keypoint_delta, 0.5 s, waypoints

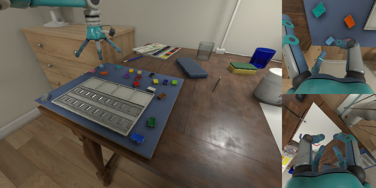R 362 57 9, 0 100 1, -87 -1 49, 34, tips 0 -24 123, 24 0 123, 0 24 123, -24 0 123. L -194 196 568, -1 100 1, 35 1 -94, 30, tips 0 26 122, 96 0 109, 0 -18 121, -96 0 109. Base. Head 29 37. Camera 266, 0 60 80, 100 0 0

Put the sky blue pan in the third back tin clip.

R500500500t500500500i500500500m500500500r500500500 L500500500502500496499500504t500498501i501500500m500494502r499500500 B500500500 E501500
